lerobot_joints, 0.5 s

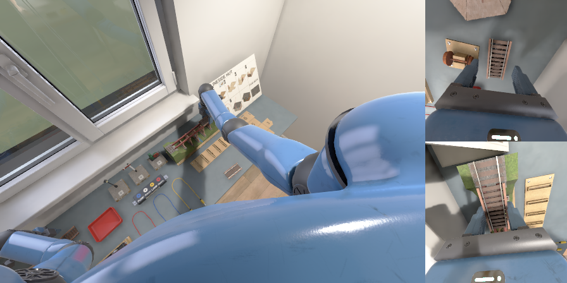R joints 0 43 39 0 -81 -113, 662 -211 126, 0 0 -100, -92 -40 0, 47. L joints 61 23 59 0 -81 -125, 317 641 49, 0 0 -100, 90 43 0, 74. Torso joints 771. Base. Camera 92 -23 919, 45 -18 -87, -36 -93 0
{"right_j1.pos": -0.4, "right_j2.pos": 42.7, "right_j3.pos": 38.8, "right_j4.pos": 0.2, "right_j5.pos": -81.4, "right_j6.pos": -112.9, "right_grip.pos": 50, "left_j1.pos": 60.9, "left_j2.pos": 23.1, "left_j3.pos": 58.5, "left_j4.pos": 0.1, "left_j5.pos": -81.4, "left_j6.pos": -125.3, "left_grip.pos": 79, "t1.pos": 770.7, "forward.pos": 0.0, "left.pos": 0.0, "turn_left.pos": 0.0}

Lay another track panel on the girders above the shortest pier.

{"right_j1.pos": -0.3, "right_j2.pos": 42.6, "right_j3.pos": 38.8, "right_j4.pos": 0.1, "right_j5.pos": -81.4, "right_j6.pos": -113.0, "right_grip.pos": 62, "left_j1.pos": 60.9, "left_j2.pos": 23.1, "left_j3.pos": 58.5, "left_j4.pos": 0.1, "left_j5.pos": -81.4, "left_j6.pos": -125.3, "left_grip.pos": 79, "t1.pos": 770.7, "forward.pos": 0.0, "left.pos": -0.1, "turn_left.pos": 0.0}
